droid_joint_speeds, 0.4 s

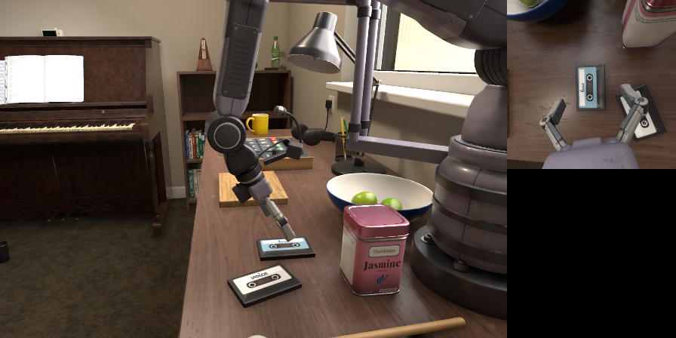R joints 57 58 110 -18 39 -8, 143 -294 818, -39 25 -88, 54 84 0, 87. Camera 583 4 1091, -74 -60 -30, -63 78 -1

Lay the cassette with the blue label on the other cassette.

[0.04, 0.02, 0.02, 0.02, -0.05, 0.03, 0.05]
